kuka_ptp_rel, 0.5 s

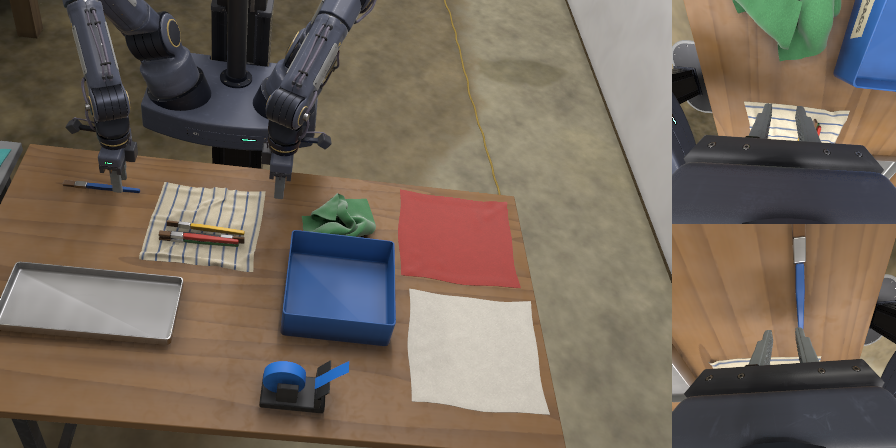R joints 6 29 11 107 -34 51 -63, 443 -209 61, 1 0 -100, -100 0 -1, 32. L joints -13 28 -1 100 -23 58 -65, 457 158 111, 0 0 -100, 100 0 0, 34. Torso joints 415. Base. Camera 1624 181 1248, -68 7 -73, -3 99 12

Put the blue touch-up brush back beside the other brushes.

R: PTP_REL {A1 7.48, A2 -3.04, A3 -2.17, A4 4.70, A5 -0.70, A6 -5.04, A7 -7.37}
L: GRIP(34.4)
